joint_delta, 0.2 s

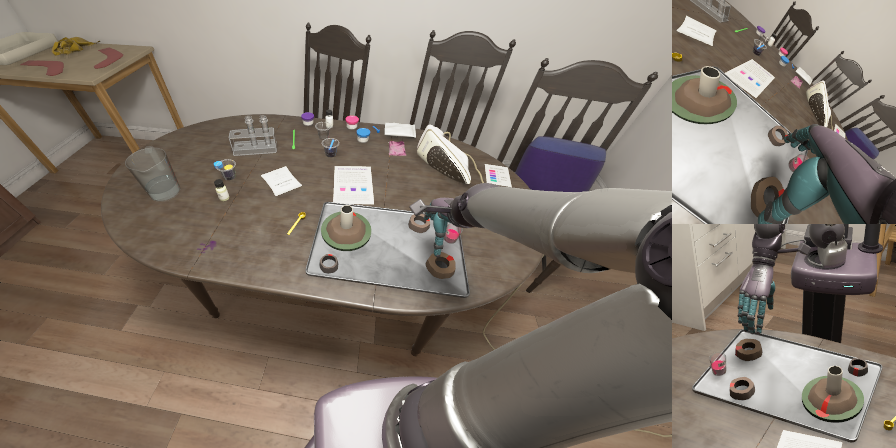R joints 77 14 58 122 -8 15 -10, 465 -129 141, 0 0 -100, 99 -12 0, 96, tips 15 -12 123, 21 105 124, 4 106 125, -13 106 122, -28 104 102. Torso joints 570. Camera 19 147 694, 67 -5 -74, -7 -100 0

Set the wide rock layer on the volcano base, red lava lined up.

R345553288520417400584488t500517504i500491503m500493501r500495500l500498502
